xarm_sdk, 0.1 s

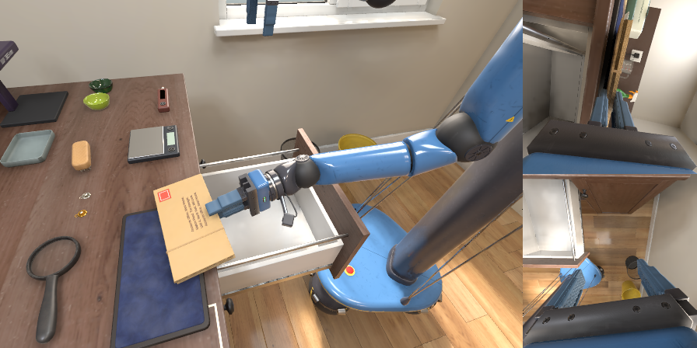R 635 54 1140, 4 5 -100, 83 -56 0, 94. L 471 528 928, 57 81 -13, 7 10 99, 13. Camera 253 755 1374, 30 -61 -73, -87 -48 4
right.set_servo_cartesian([634.9, 54.2, 1139.9, 179.8, -3.6, 56.3])
right.set_gripper_position(850)
left.set_servo_cartesian([471.0, 527.7, 928.1, 97.2, -0.2, 144.8])
left.set_gripper_position(120)

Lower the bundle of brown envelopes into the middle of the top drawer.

right.set_servo_cartesian([635.1, 54.3, 1139.8, 179.8, -3.6, 56.3])
left.set_servo_cartesian([468.8, 526.4, 933.3, 99.9, -0.4, 144.8])
left.set_gripper_position(2)
